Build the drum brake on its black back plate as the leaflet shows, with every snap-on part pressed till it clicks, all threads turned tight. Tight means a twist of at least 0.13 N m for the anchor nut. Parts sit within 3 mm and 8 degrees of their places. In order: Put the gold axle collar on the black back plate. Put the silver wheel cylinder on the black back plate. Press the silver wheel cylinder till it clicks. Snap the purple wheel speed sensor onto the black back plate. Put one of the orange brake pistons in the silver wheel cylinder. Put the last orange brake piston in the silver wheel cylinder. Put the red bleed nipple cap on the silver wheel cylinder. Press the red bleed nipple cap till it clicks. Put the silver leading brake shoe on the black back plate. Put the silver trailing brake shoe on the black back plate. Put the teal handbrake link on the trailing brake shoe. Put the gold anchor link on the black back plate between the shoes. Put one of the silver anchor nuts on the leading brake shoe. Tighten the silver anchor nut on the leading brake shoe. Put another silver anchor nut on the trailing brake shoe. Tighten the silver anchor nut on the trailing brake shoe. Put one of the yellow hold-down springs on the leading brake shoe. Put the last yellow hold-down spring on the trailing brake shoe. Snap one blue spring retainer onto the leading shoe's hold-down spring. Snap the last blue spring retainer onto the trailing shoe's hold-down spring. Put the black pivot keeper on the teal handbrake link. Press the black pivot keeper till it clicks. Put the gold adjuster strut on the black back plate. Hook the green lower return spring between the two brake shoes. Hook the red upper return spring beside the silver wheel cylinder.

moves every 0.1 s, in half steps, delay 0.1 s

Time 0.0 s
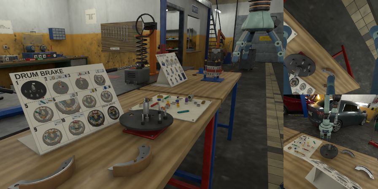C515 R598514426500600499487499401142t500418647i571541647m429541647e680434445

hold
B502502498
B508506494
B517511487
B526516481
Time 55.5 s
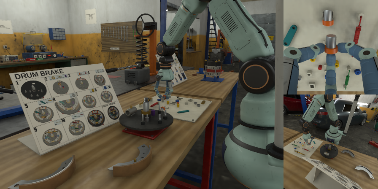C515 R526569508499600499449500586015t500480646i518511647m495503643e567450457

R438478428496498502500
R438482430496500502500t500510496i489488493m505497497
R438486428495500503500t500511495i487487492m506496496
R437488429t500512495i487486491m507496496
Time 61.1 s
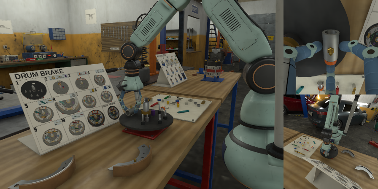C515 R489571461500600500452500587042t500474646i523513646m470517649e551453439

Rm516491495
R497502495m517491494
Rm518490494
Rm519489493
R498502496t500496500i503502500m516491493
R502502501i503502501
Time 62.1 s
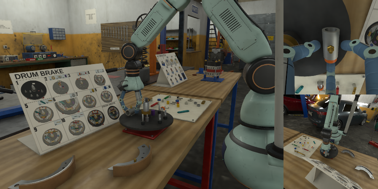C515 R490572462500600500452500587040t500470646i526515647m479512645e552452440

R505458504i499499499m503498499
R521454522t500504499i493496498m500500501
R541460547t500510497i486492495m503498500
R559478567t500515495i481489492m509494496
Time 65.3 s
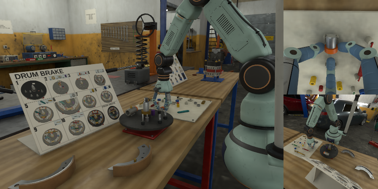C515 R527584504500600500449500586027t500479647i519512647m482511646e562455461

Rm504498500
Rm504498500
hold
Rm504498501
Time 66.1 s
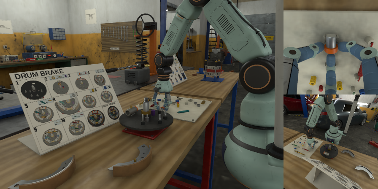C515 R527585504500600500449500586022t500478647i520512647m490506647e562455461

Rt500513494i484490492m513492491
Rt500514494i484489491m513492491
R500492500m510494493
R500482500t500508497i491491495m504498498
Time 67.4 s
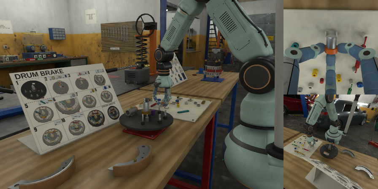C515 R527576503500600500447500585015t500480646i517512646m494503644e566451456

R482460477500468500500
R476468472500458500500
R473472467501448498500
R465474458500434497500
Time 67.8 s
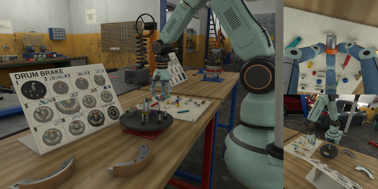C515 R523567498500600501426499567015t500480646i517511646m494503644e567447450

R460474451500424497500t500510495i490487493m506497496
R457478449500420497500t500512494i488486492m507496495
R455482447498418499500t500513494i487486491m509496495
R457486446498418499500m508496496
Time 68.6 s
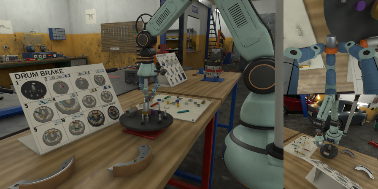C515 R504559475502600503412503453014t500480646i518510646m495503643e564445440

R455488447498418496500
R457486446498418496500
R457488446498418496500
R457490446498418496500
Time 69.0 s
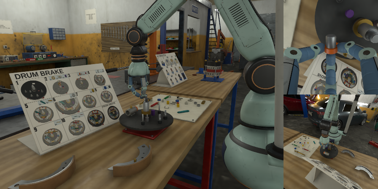C515 R495556463503600504457505410014t500480646i518510646m495503643e560446436

R458492447498420496500i487485491
R460496451498426496500
R465502458497434497500
R473508467498446499500
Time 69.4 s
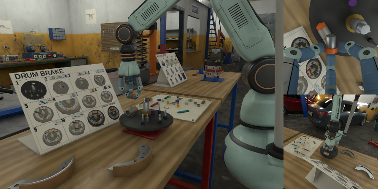C515 R486555452503600505514505401014t500480646i518510646m495503643e556448433

R478510474498458499500m506497496
R481518476500464497500t500511495i489487492m503499498
R482528477500466497500t500509496i491489494m501500500
R487542484498476499500
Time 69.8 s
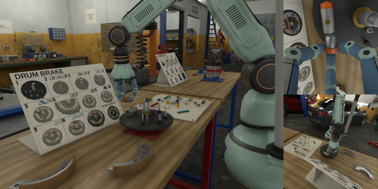C515 R481558446503600506545504411015t500480646i518510646m495503643e551451431

R494552492499488502500t500510496i490488494m501499500
R500550497499496502500m501499499
R501540498t500511495i489488493m502498498
R500524500
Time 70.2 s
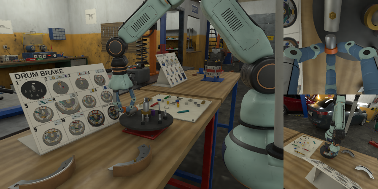C515 R480569444503600505553503415016t500480646i518510646m494503644e546455432

Rt501512495i488488493
hold
hold
R499502502500504500500
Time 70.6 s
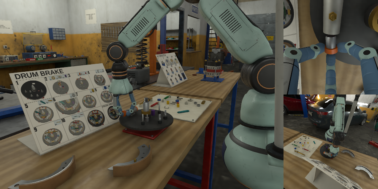C515 R480571444503600505553503415015t500480646i518510646m494503644e546455432

R499506502500510500500
R499508502500512500500
R499506504500510500500
R502502507500506500500
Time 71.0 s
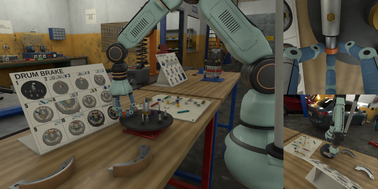C515 R479572445503600505547503412015t500480646i518510646m494503644e545456432

R505500507
R505500507
R505500507i488487492m502499499
R503500505
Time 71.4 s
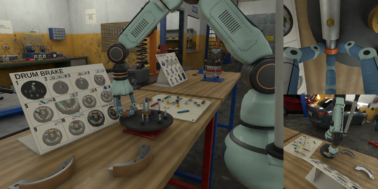C515 R480572446503600505546503411015t500481646i518511646m494504644e545456433

Rt501512494i487485491m504498498
Rt501514493i486484490m505496497
Rt501513494
Rt501513494i487484491
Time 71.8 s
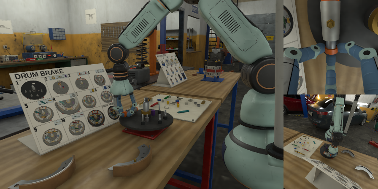C515 R480572446503600505546503411015t500481646i518511646m494503644e545456433

R505500507t501513494m505497497
R507500511
R508500512
R510500513
R510500516
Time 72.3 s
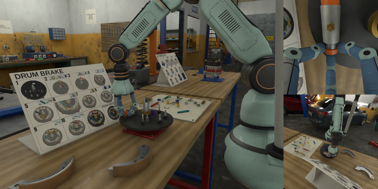C515 R481572448503600505546503411015t500481646i517511646m494504644e546455434

R510500513
R508500509
R505500507
hold
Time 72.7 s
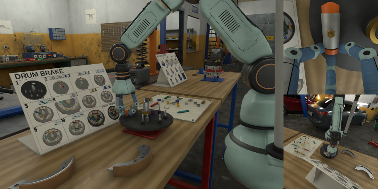C515 R482572449503600505546503411015t500481646i517511646m494504644e546455434

hold
R503500503t500507497i493492496m503499499
R502500501t500501500i499500500m501500500
Rt500498500i502501500m498501500
R503500503t500496500i504502500m496502500
R509500510499500502500t500493500i506502500m487507501
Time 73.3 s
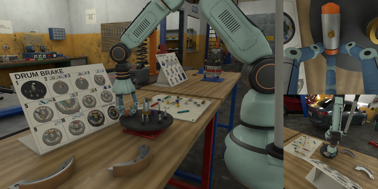C515 R482572449503600505546503411020t500478646i519513646m492505644e546455434

R513498519495498503500t500493500i507502500m484509501
R513498521493496505500t500494500i504501500m484509501
R510498519493496505500t500500501i500499500m492505501
R507498511t500502500m499501501
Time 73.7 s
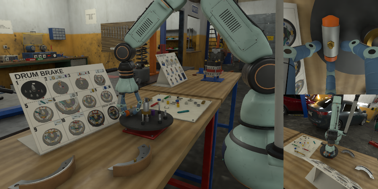C515 R485572453500600500548500412041t500471647i524515646m475514646e549454437

R503500505
R503500505m504498500
Rm504497500
R503500505m505497499
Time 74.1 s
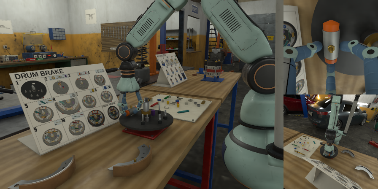C515 R485571454500600500548500412039t500474646i523513646m473515647e549453437

R503502505m507496499
R503502505
R505502507m509494498
Rm511494497
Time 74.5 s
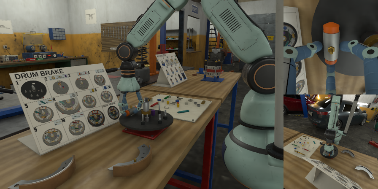C515 R486572455499600500548500412041t500474646i523513646m471517648e550453437

R505502507m512493496
R505502507m514492496
R506502508m515491495
Rm517490494
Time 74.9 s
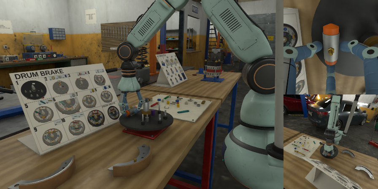C515 R486572455499600500548500412041t500474646i523513646m471517649e550453438

Rm518489494
Rm519489493
Rm520488492
R502502504t500496500i503502500m517490493
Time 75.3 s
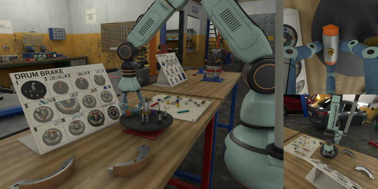C515 R486571455499600500548500412041t500474646i523513646m472516648e550453438

R500502500
R497502495m516490492
R495500491m516490493
R495496491
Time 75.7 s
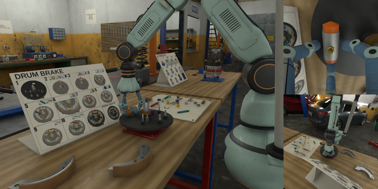C515 R485572454500600500548500412041t500470646i526515646m478513645e549453437

R498476499m511493495
R505454507500504500500t500506500i495497500m503498499
R521446525500516500500t500505499i496497499
R535448542500530500500t500506498i492495497m500500501
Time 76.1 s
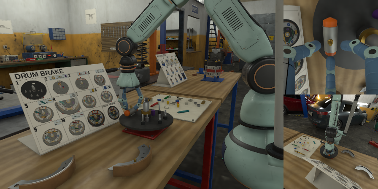C515 R487564456500600500543500410031t500474646i523513646m484509643e554450436

R549460557500540500500t500506498i492495497m504498500
R561472571500548500500t500502501i498499501m498501503
R572486583498558499500t500501502m499501504
R578496591498564499500t500501502i500500503m498502503
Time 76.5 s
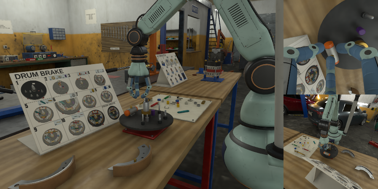C515 R498557468499600500514500401024t500478646i518510645m485508645e562446438

R580504592501566498500t500502499i497498499m502499499
R583508595501566498500t500519491i477487487m523487486
R584510596501566498500t500501499i498499499m501499499
R584512596501568498500t500509497i489494495m511494495
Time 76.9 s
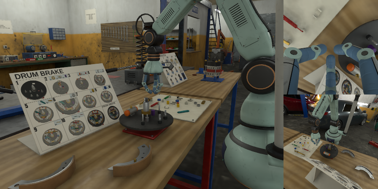C515 R518559492499600499458499409001t500489642i507504641m494503641e570445446

R581516593501566498500t500492505i509506506m489507506
R581518593501566498500i507504504
R578520591501564498500
R576524590503562497500
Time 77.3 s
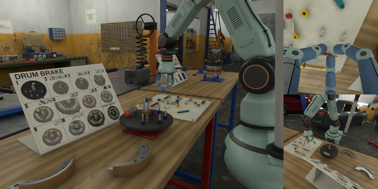C515 R535562512499600499419499441019t500482647i515509646m485509646e573447455

R565528575503552497500
R553530562501544498500
R546540554501538498500
R540552546503532500500
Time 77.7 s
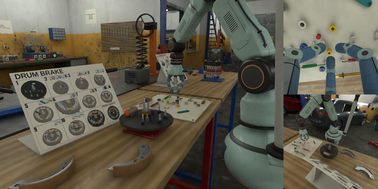C515 R548569527500600499404500473021t500481647i516509646m484509647e575452466

R524554528503520500500
R509546510
R502526501500502500500
R498508499500500500500
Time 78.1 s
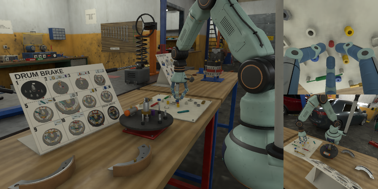C515 R551579531500600500401500483021t500481647i516509646m484509647e574457472

R500500500
hold
R500502500
R498516499
R497528500
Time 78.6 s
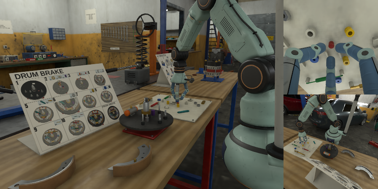C515 R551579531500600500402500482021t500481647i516509646m484509647e574457472

R499530502
R500524500
R500514500
R500504500
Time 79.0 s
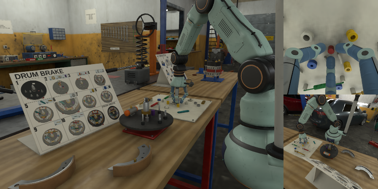C515 R551585531500600500402500482021t500481647i516509646m484509647e572460475

hold
Rt500506500i496498500m504498500
hold
Rt500506500i496498500m505497500
Rt500506500i496497500m505497500
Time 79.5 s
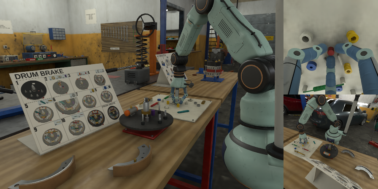C515 R551585531500600500402500482014t500486647i513508647m486508647e572460475

Rt500506500i496497500m505497500
Rt500502499i499499499m502499499
Rt500506496i492496495m508495495
Rt500510493i486492491m514492491
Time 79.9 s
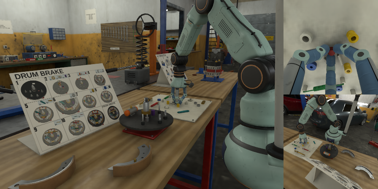C515 R551585531500600500402500482010t500489648i512507648m488507648e572460475

R500500500t500513492i483491489m516490489
R500492500t500512493i484491490
R500482500t500511494
R500474500m516491490
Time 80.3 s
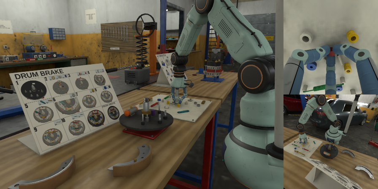C515 R551584531500600500402500482007t500490646i511506646m490506646e573459475

R500470500
R500480500
hold
hold
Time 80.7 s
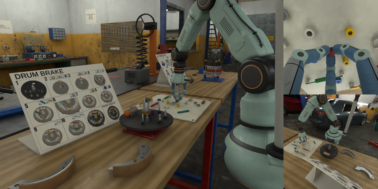C515 R551579531500600500402500482007t500490646i511506646m490506646e573457473

R495482496
R489460488
R473450470
R456448450
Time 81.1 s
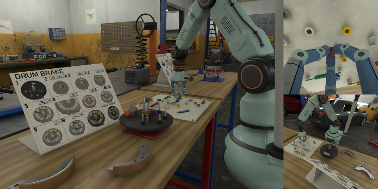C515 R549574529500600500402500482007t500490646i511506646m490506646e574453467

R443452437
R440460432
R436468426
R436474426i483492490m516492490
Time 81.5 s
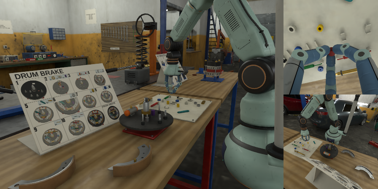C515 R537564515500600501402500482007t500490646i511506646m490506646e572447455

R434474427
R434476427
R435480425
R435482425
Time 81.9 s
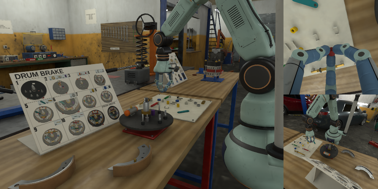C515 R524559500500600501402501482007t500490646i511506646m490506646e571445448

R434482427
R434482427
R434484427
R433486424
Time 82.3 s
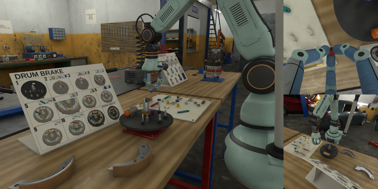C515 R508554481501600501402501482007t500490646i511506646m490506646e567444441

R433494424
R434502427
R438518430
R449532442
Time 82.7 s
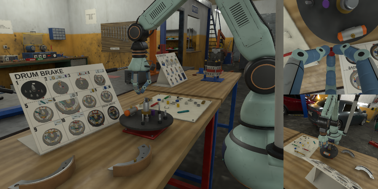C515 R493554465501600501402501482007t500490646i511506646m490506646e560447437

R470540464
R489538488
R498524499
hold
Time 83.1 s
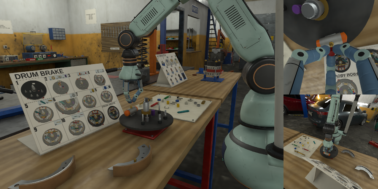C515 R488562458501600500402501482007t500490646i511506646m490506646e555450437

hold
hold
R502502501
R502506501t500510495i483493490
R500510500
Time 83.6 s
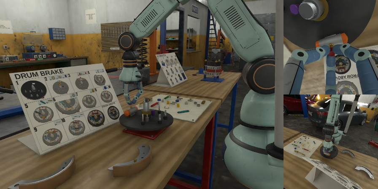C515 R488562458500600500402500482007t500490646i511506646m490506646e555450437

R501512498
R501512498
R500512500
hold
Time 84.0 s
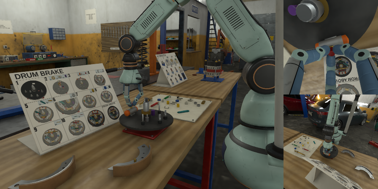C515 R488565458500600500402500482007t500490646i511507646m490506646e554451438

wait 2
Rt500508496i487494493m513494493
Rt500503499i495498498m504498498
Rt500499500i501501500m499500500
Rt500497500i503502500m497501500
Rt500497500m497501500
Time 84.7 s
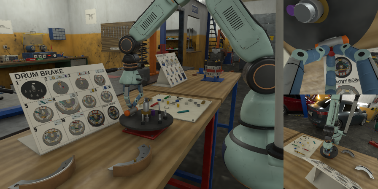C515 R488565458500600500402500482010t500489646i512507646m488507646e554450438

Rm498501500
Rt500497500
hold
Rt500498500
R498496499
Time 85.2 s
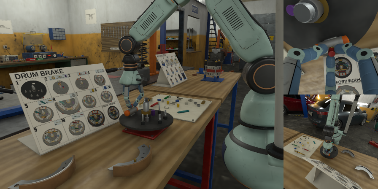C515 R488565458500600500402500482016t500484646i514509646m486508646e554451438

R498490499t500499500m499501500
R497488500
R499490502i501500500
R500494500
